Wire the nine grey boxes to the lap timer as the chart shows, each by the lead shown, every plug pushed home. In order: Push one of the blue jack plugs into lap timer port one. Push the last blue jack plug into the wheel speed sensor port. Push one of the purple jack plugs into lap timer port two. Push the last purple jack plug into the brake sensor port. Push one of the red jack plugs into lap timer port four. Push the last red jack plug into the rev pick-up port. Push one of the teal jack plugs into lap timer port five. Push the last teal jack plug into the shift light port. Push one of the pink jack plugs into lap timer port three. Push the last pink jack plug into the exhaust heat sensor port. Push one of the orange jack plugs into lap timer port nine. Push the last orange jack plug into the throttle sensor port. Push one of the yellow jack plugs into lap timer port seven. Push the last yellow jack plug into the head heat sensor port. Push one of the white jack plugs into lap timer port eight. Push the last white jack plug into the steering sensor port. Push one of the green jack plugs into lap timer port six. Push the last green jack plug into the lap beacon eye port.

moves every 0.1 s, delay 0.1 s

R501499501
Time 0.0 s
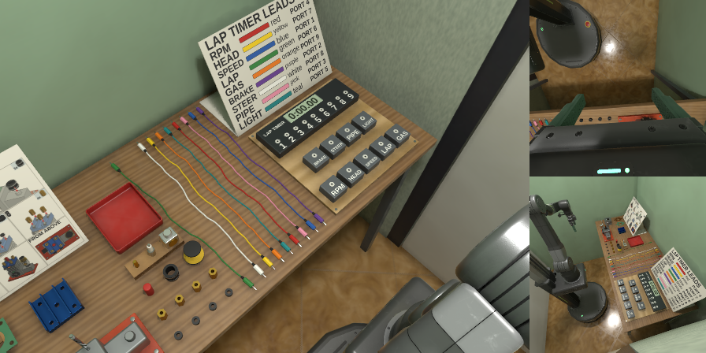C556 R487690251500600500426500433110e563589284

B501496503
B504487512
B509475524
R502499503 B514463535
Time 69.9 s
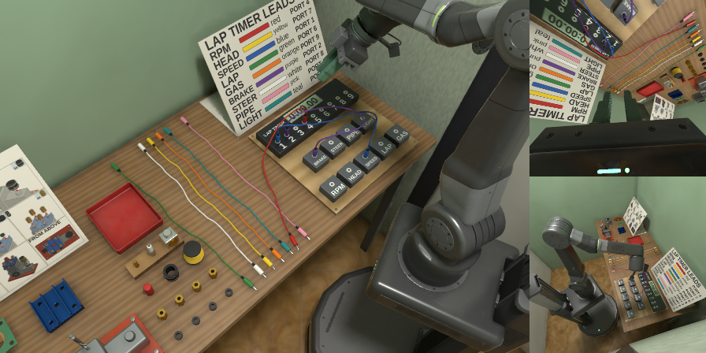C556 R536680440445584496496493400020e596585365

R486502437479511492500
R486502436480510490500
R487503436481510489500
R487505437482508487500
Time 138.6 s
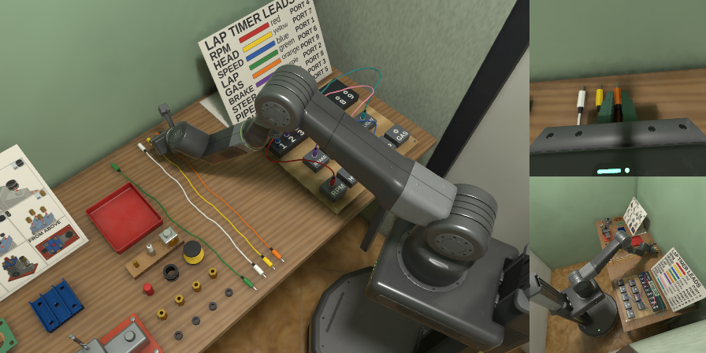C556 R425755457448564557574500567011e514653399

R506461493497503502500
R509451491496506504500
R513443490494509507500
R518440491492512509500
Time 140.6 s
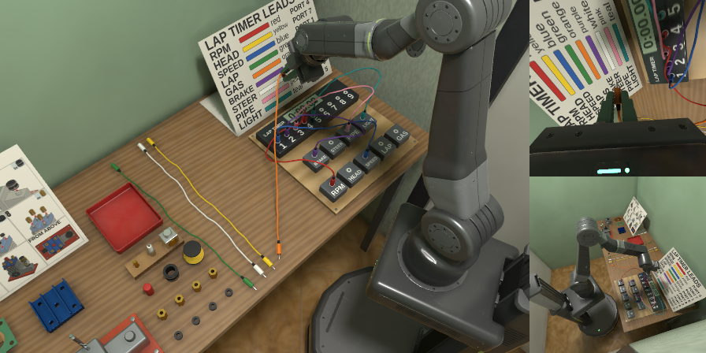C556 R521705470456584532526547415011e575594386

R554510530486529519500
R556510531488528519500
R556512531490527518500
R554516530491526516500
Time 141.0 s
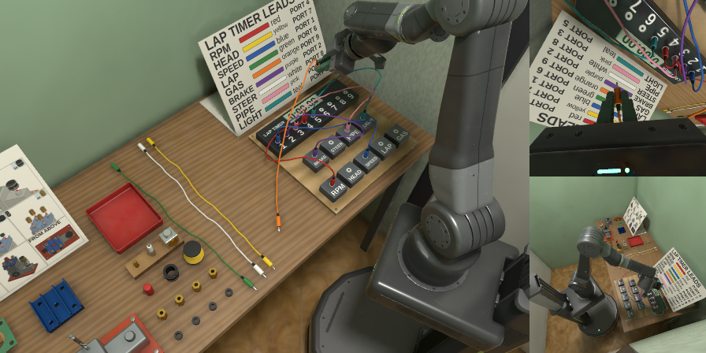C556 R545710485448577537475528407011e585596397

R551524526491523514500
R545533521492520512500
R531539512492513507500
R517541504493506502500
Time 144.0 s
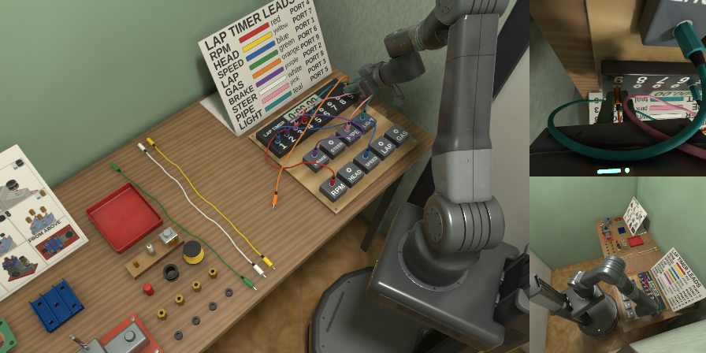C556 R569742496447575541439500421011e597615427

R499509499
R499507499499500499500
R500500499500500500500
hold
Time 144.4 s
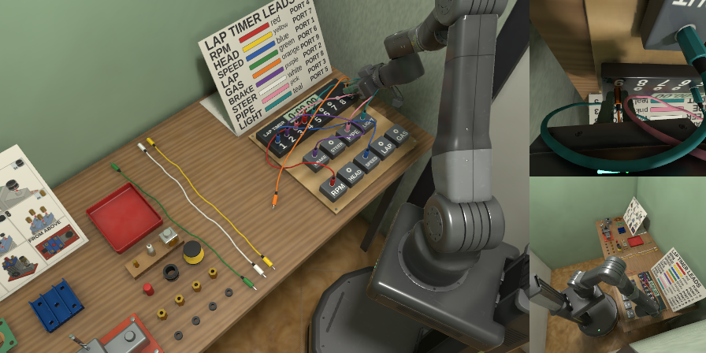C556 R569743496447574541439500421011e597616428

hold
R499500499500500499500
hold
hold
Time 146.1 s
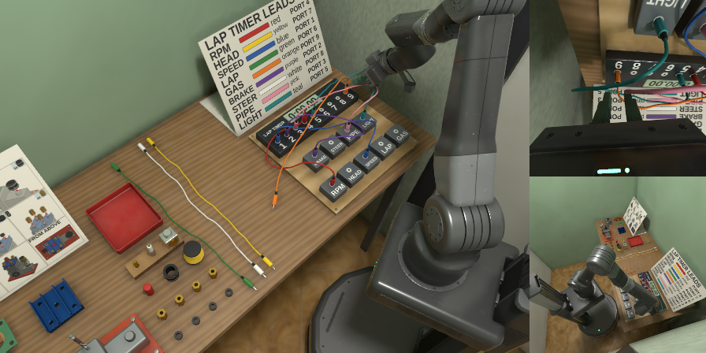C556 R574726492454579540439504421020e596605415

R501437496507504505500
R501437495504506508500
R496439489501507510500
R489443481498507511500
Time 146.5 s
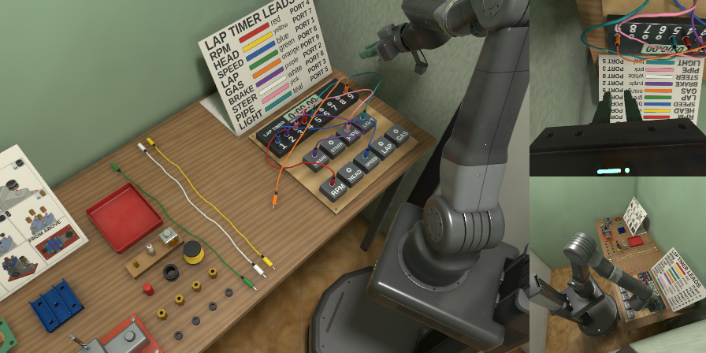C556 R574699490451571550432504426020e599594395

R480453469494505511500
R472466459490503511500
R466481453485503511500
R463492450481502511500
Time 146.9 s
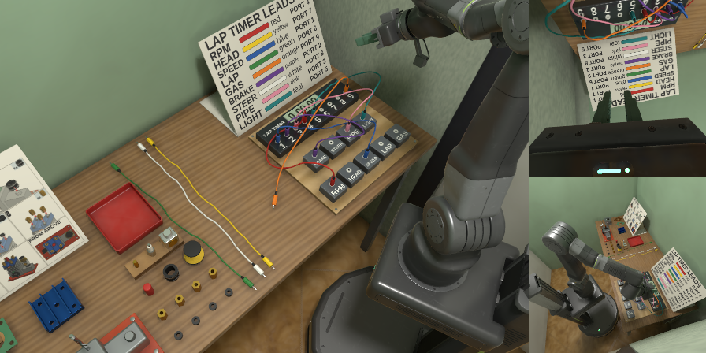C556 R564681475443568546428484433020e600587374

R462499450479501509500
R461501449477501507500
R461502448475500505500
R462502448475500504500
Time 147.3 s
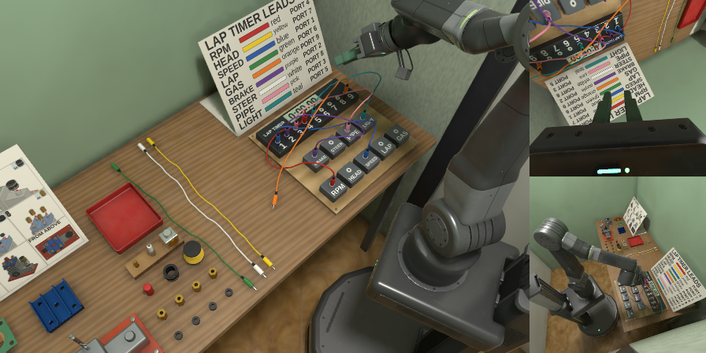C556 R548680453435572524429455445020e600585363

R461502449475500501500
R461503449475499498500
R462504449475498496500
R462507449475497494500
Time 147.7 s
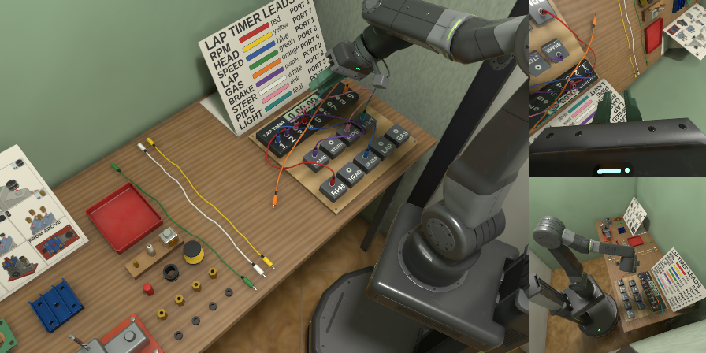C556 R533681433435576500429439464020e599585359

R464516452475498490500
R466527455475498486500
R472541464474500482500
R480552475475503478500
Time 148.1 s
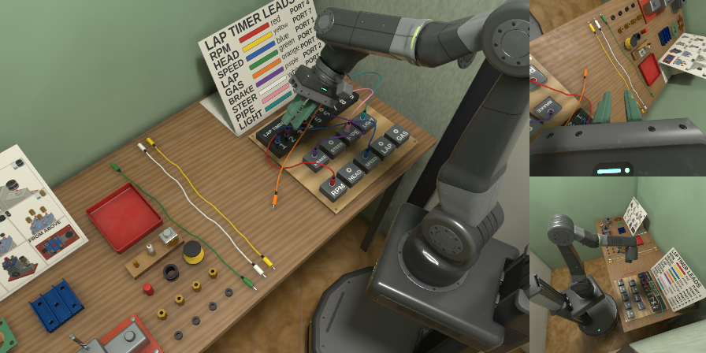C556 R516690410450579465418444488020e590586366

R489560485476505477500
R495562493478507477500
R499563498482507479500
R501563499485505482500
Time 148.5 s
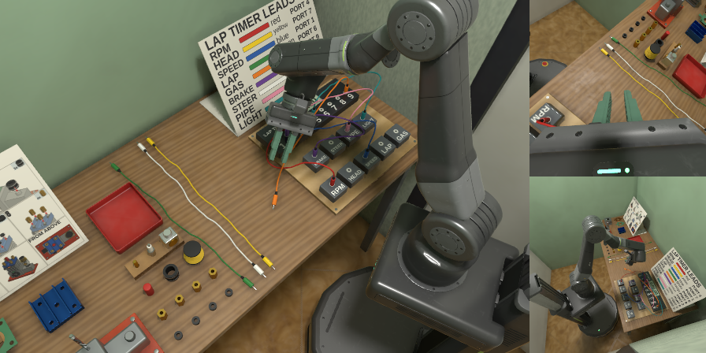C556 R512716404474576441404476511020e565598387

R501557499489503486500
R501548499493502491500
R501537498495501495500
R501528499497500497500
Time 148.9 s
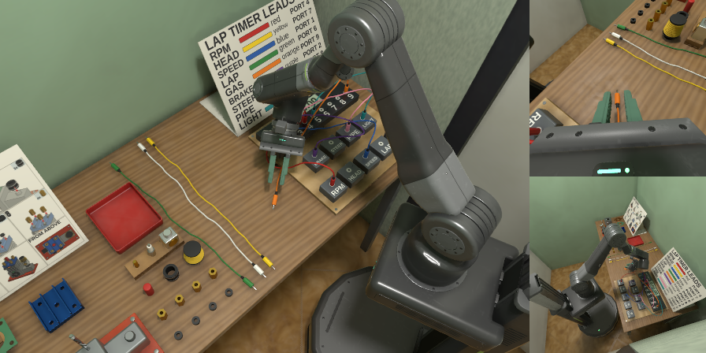C556 R512740404486570430402497517020e547616404

R501516499499500498500
hold
hold
hold
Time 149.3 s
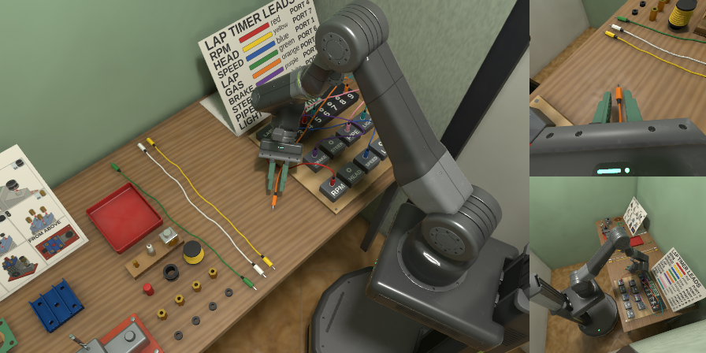C556 R512746404487569428401500517020e542623408

R500500500
hold
R500502498
R499509494
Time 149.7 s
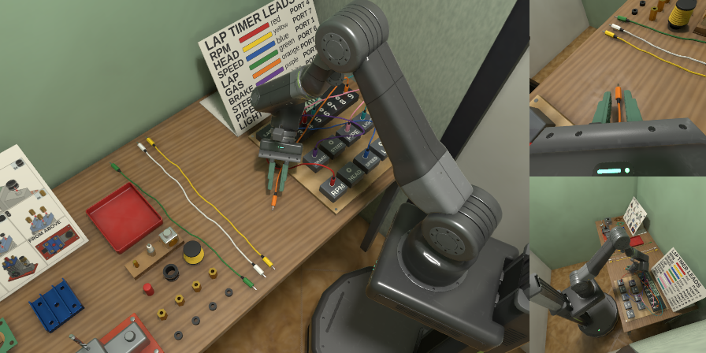C556 R512746404487569428401500517020e542623408

R498515491500501500500
R498517491
R499514493
R499510495
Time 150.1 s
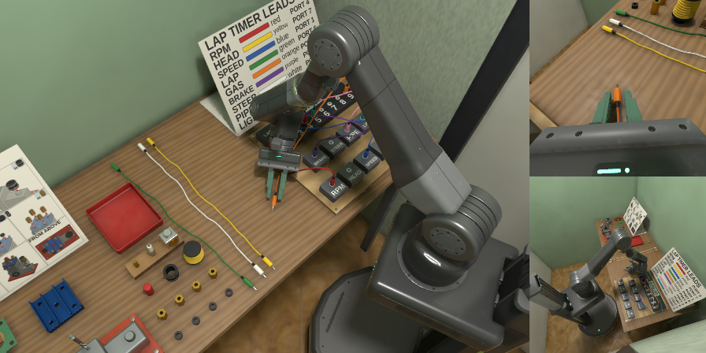C556 R511753401487568428402500518020e539627409

R500506497
hold
R501501499500500500500
hold
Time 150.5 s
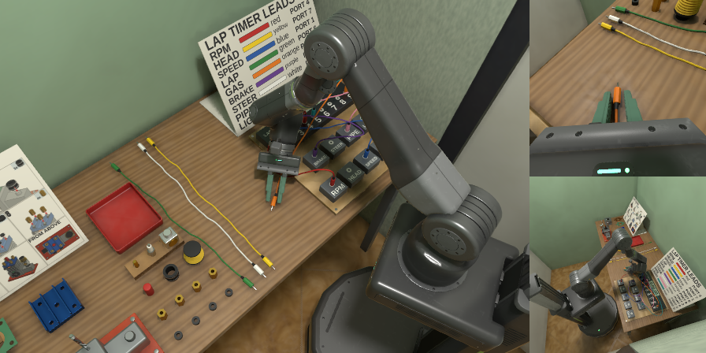C556 R511755400487568428402500518020e538629409

hold
R501501499500500500480
hold
hold
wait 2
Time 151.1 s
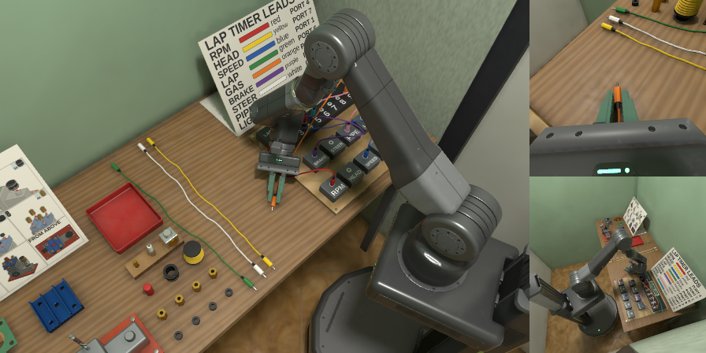C556 R511755400486568428402500518011e538629409

hold
hold
hold
R500490499502500501500
R500478499503500503500
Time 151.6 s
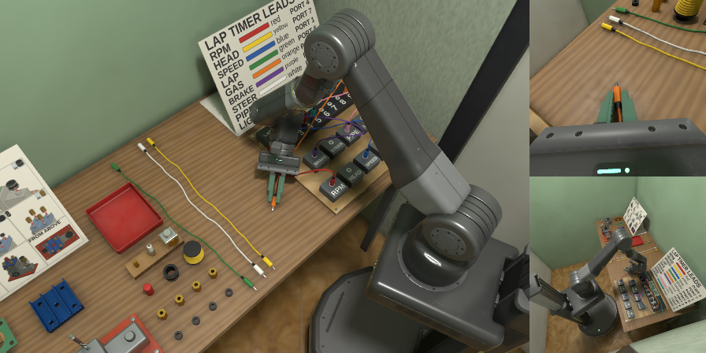C556 R511755400487568428402500518011e538629409

R501463499506498508500
R501453499508496512500
R504444501512494517500
R508440503516492522500
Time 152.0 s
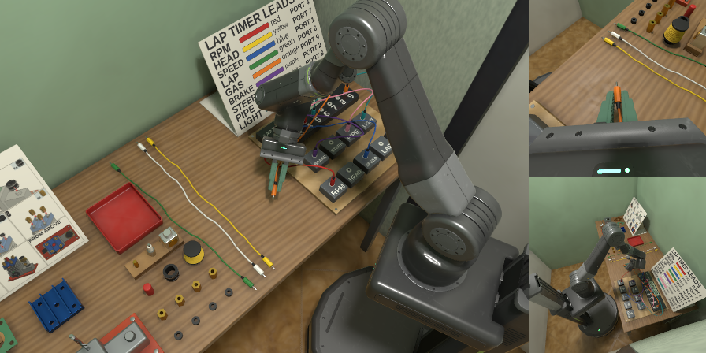C556 R511740400481572434402487515011e547615401

R518442508519492524500
R528449514521493524500
R538460521522495522500
R546471525524497518500
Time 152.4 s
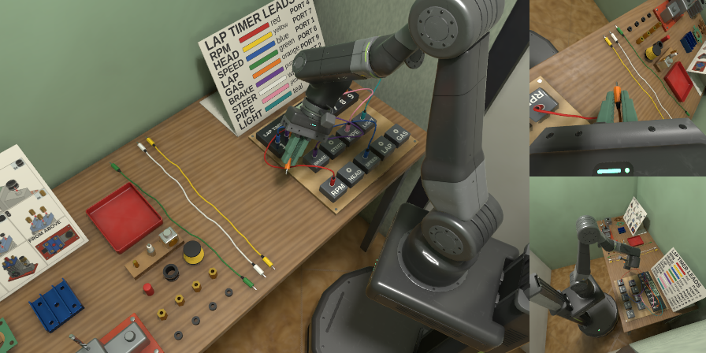C556 R518715404460578452413452495011e572594384

R552482528525499514500
R554490529526499511500
R554494530528499508500
R554495530529499504500
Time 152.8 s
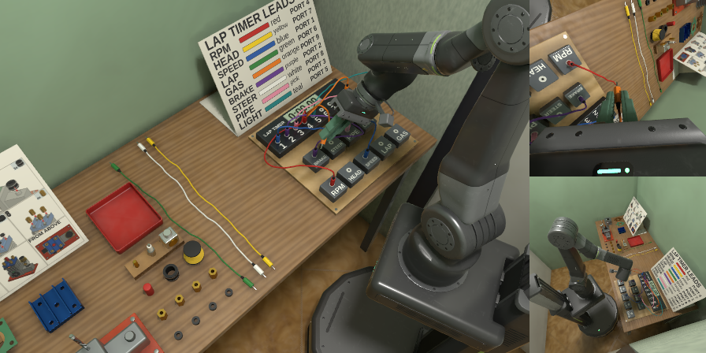C556 R543705418440579485428439467011e593587371

R555495530530498500500
R554495530530498497500
R554495530529499494500
R554495530527499490500
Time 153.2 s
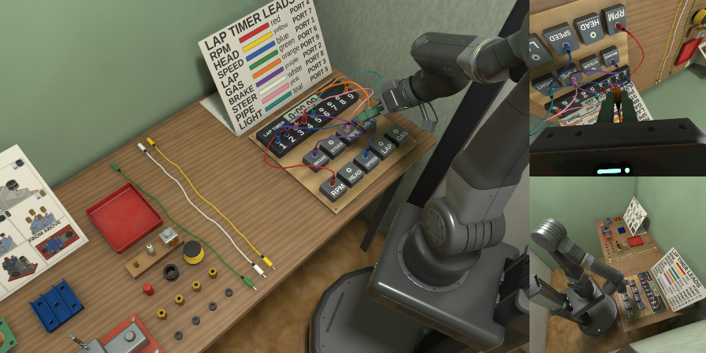C556 R565703430439578515430456444011e601585362

R554497531524498487500
R553501532521498486500
R550513532515498486500
R544527530509497487500
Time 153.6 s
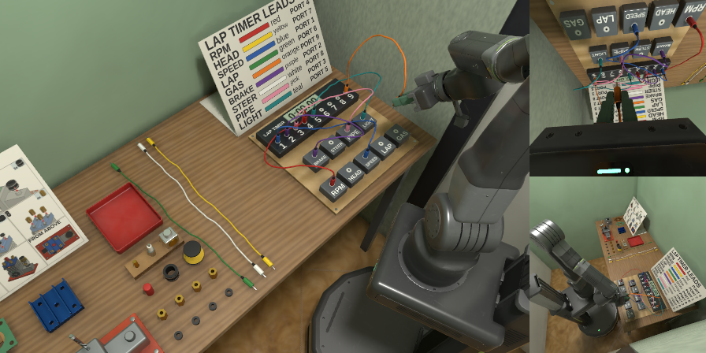C556 R591702445452576545428496431011e604585360

R530543525503493488500
R515554517497491491500
R504553511493493495500
R498546506492496498500
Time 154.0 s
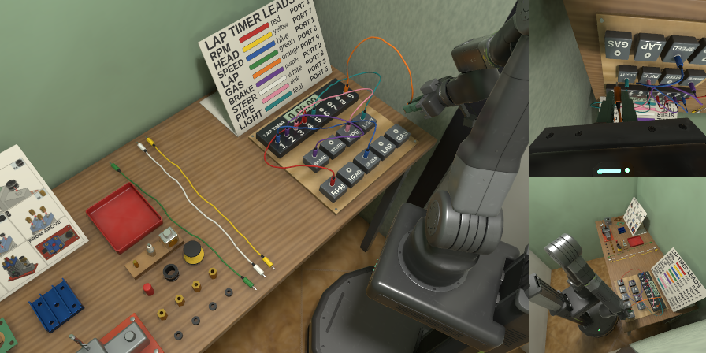C556 R603722455459582541437507423011e609590385

R496535502493498499500
R497525501495499500500
R498513500
hold
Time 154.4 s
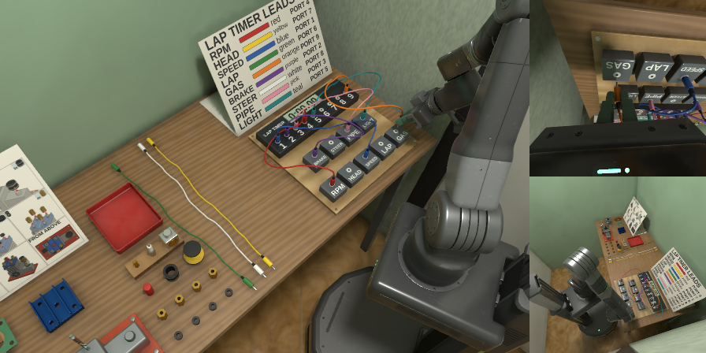C556 R602736457459585532439500421011e611598404

R500499499
hold
hold
R500500499
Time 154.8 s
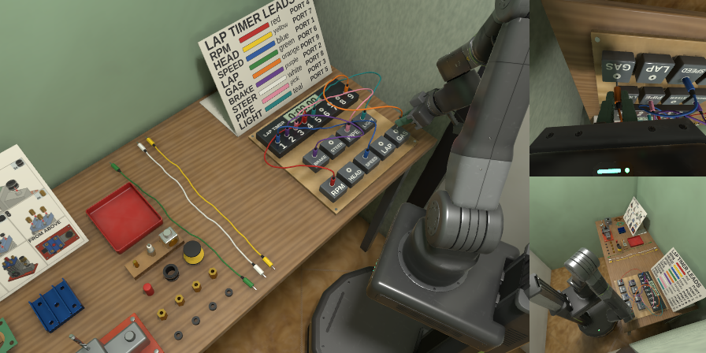C556 R602736457459585532439501421011e611599405

R500503499
R500505499
R500505499
R500504499
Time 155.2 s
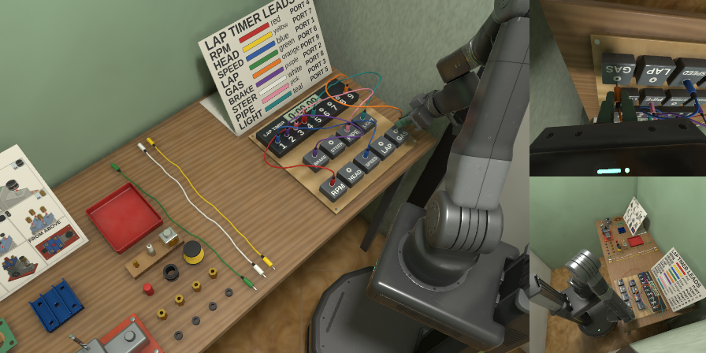C556 R602738457459585532439501421011e612600406

R500505499
R500505499
R499505499
R499506499
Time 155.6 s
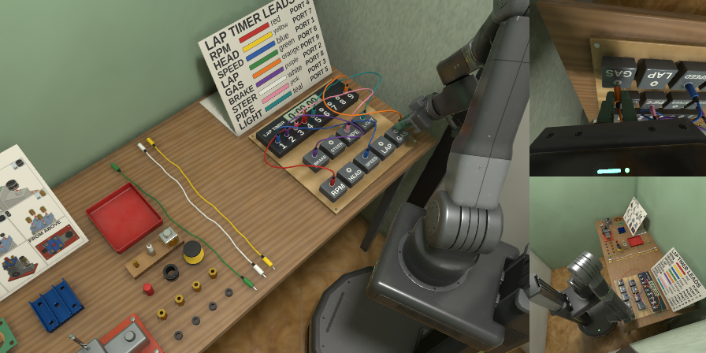C556 R602740456459585532439500421011e613601408

R500507499
R500506499
R500506499
R500508499
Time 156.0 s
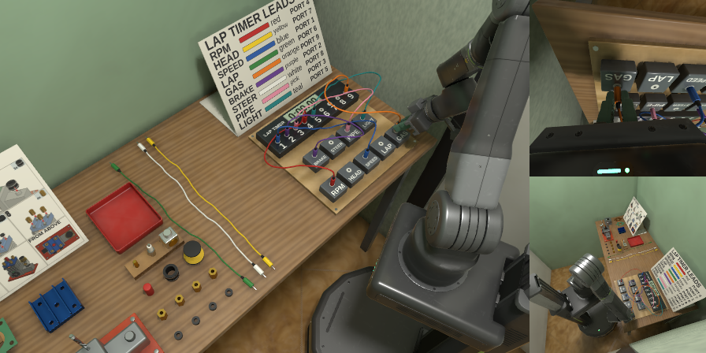C556 R602742456458585533439501421011e613602410

R500509499
R500506499499500499500
R499500499500500500500
hold
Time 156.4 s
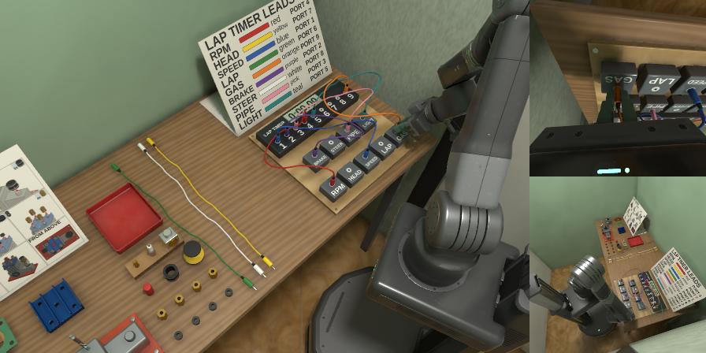C556 R602743456458585533439500421011e614603412

hold
hold
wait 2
R500500499500500499514
R500500499500500499509
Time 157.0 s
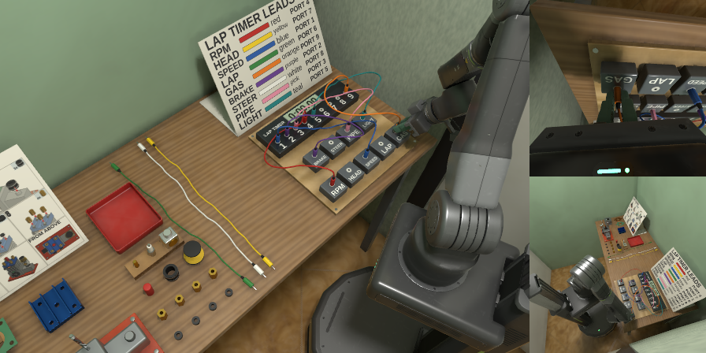C556 R602743456458585533439500421011e614603412

hold
hold
hold
R499499500
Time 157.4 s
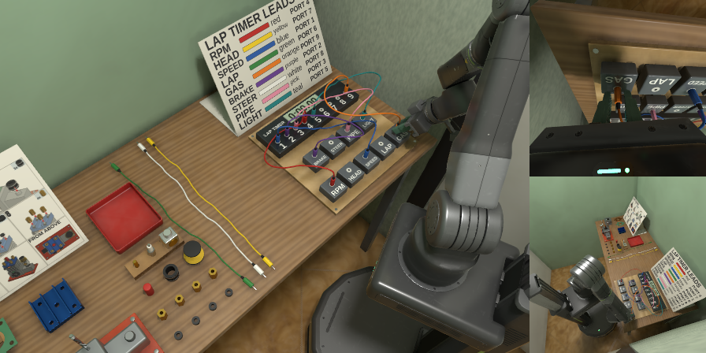C556 R602743456458585533439501421020e614603412

R500496499499500499500
R503492496498500498500
R505486494497500496500
R508479493496500494500
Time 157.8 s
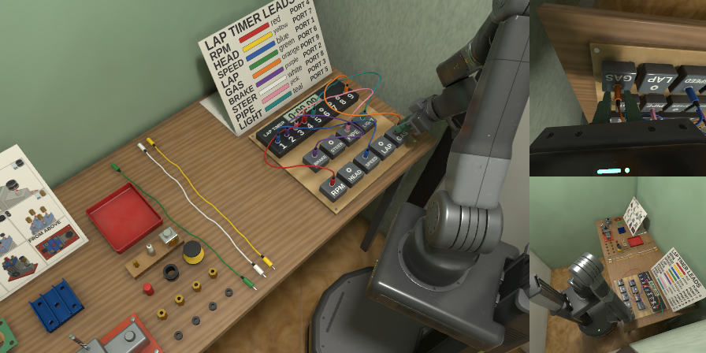C556 R603741455460586531439500421020e613602410

R507471493498500494500
R503464496504500497500
R502455498510500498500
R502445498514500497500
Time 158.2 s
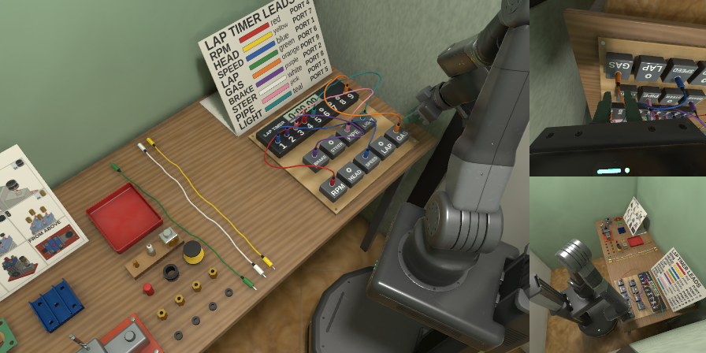C556 R605726454466588533439506421020e609593395

R500439497516497495500
R498438497517493493500
R491440496517489491500
R480444493516486489500
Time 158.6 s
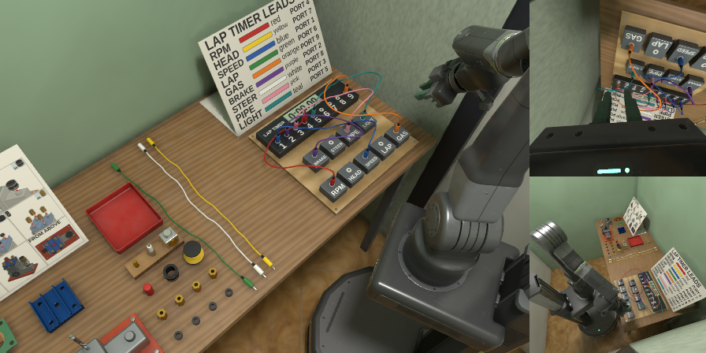C556 R606703453470581550444527422020e605585364

R467453488514482488500
R454467485511477488500
R445480484508474488500
R441492484506472487500
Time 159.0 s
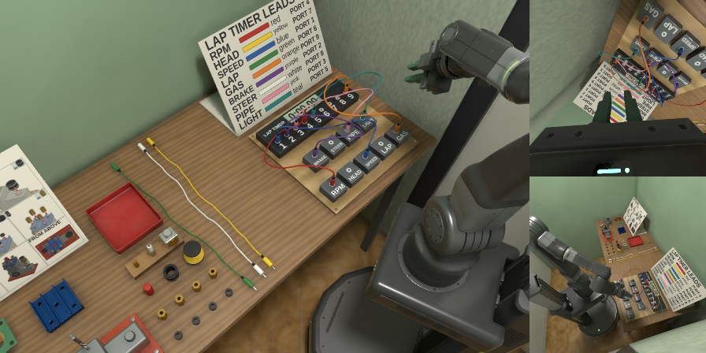C556 R592682448468575558474552419020e605585337

R439499483505471487500
R439502482505470486500
R439503482506470485500
R439503482507471486500
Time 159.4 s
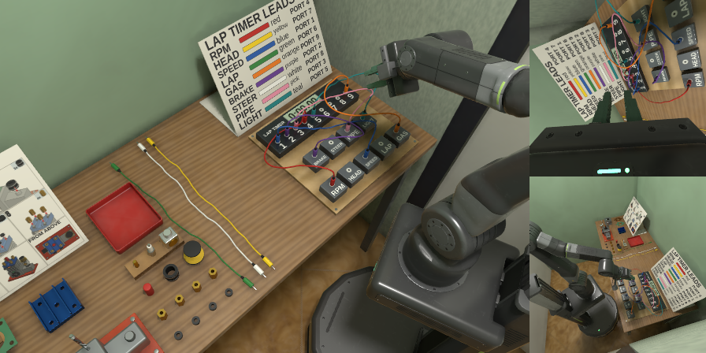C556 R562680439461579548528560425020e612586336

R438503483508472486500
R438503483510472486500
R439503482511473487500
R439504482511475488500
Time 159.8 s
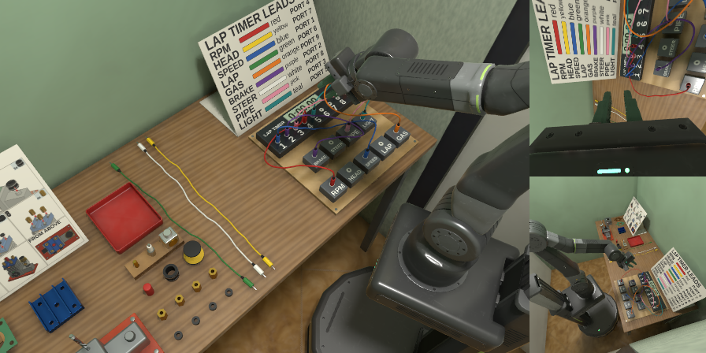C556 R535681431460581542568557455020e610584346

R439504482512476489500
R439504483513476491500
R440504483513477492500
R440503483513479492500
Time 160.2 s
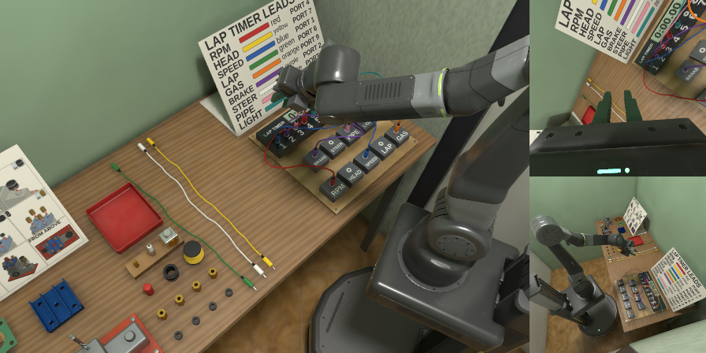C556 R509682423458580543587549495020e598584354

R439504483513480493500
R439505484513481495500
R440507487513483496500
R440512491513484496500
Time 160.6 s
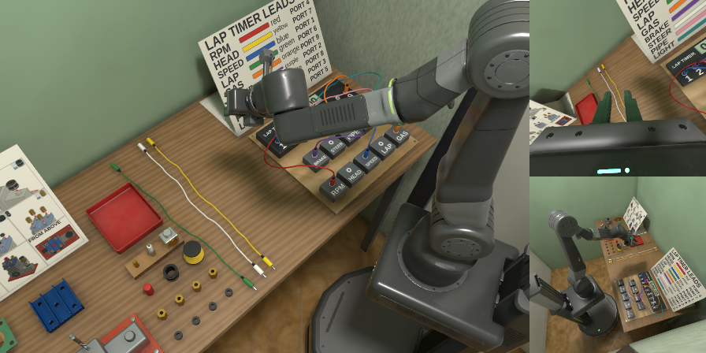C556 R482683416452575546588537530020e580587358

R442519499512486496500
R445526508511489495500
R450533516510491495500
R457539523510492495500
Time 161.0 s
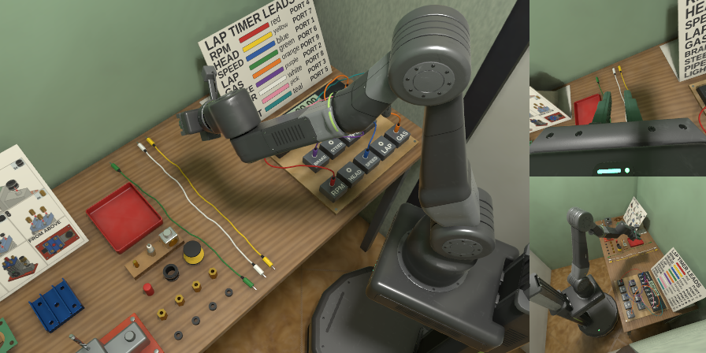C556 R456692416449570550582523552020e558595362

R464543530509494495500
R469544534508495495500
R472545535507496496500
R473546535506496497500
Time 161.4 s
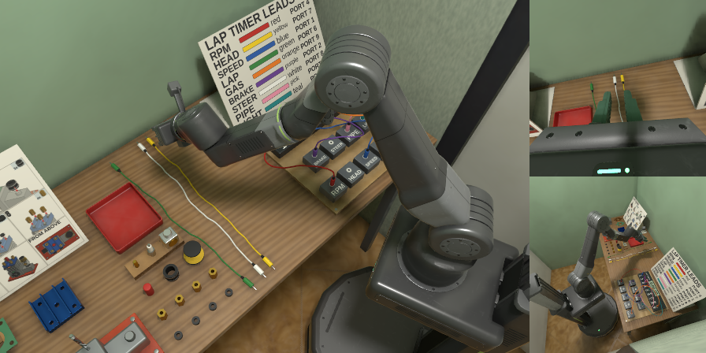C556 R440710428449567554578509562020e536610372

R473548536506497498500
R474549535505498498500
R477547531504499499500
R482542526
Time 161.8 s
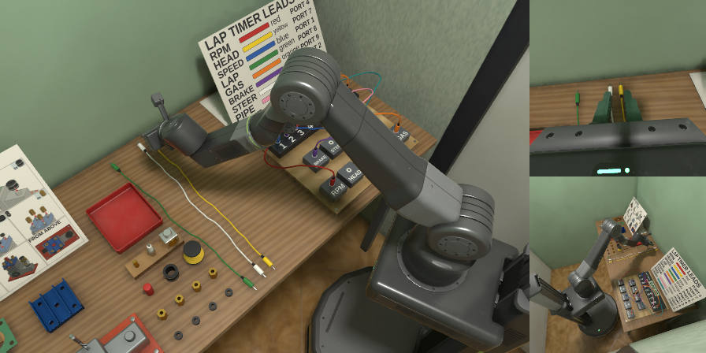C556 R427731442450565557575501566020e521630383

R489536520
R493528513500501500500
R497519508
hold
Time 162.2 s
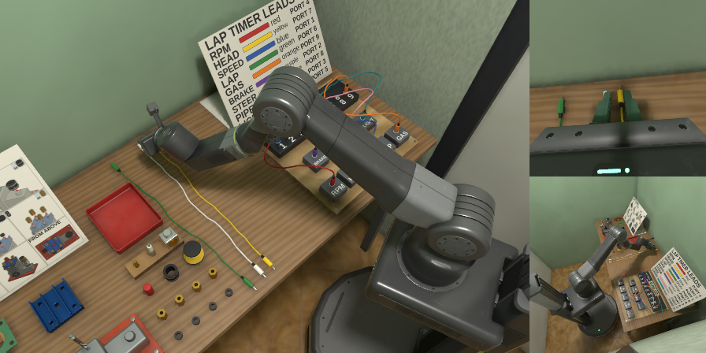C556 R421745449450564558576500565020e514646389

hold
R502499501
hold
hold
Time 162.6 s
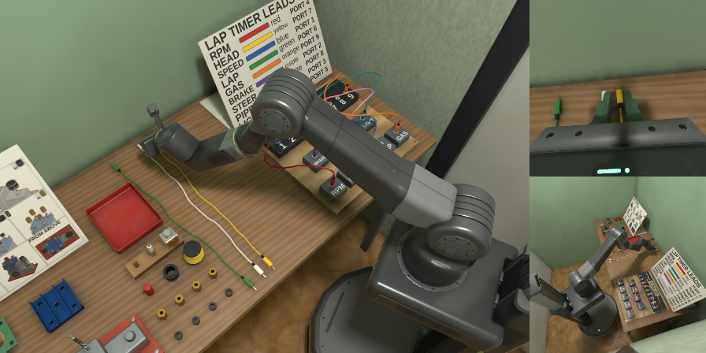C556 R421746449450564558576500565020e513647390

hold
R502500501
hold
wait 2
R499507502500499500500
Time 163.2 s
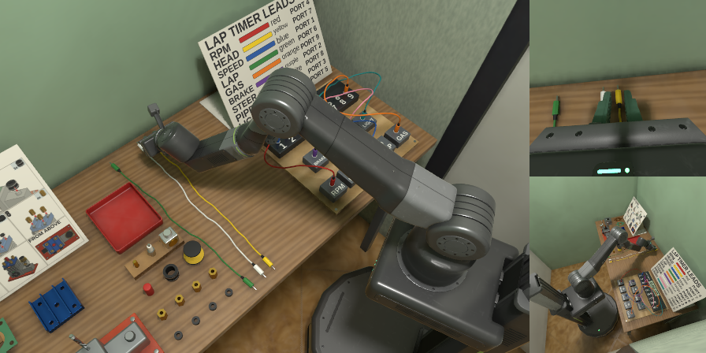C556 R421746450450564558576500565020e513648390

R497514504500498500500
R497517505500498500500
R497515503
R498511502
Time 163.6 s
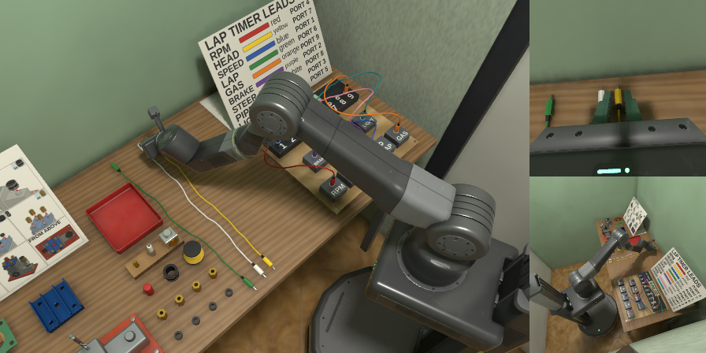C556 R420751451449564557575500567020e512652392

R499506501
R500502501
hold
hold
